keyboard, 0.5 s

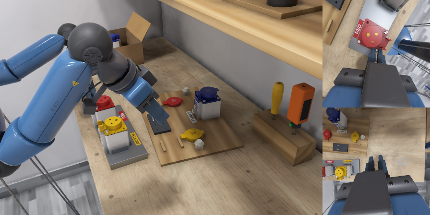R -30 357 535, 46 85 27, 51 0 -86, 15. L -282 505 888, 19 95 -23, -77 0 -63, 8. Base. Camera 614, -4 54 84, 100 7 0

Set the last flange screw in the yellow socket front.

L> d1 r17 z15
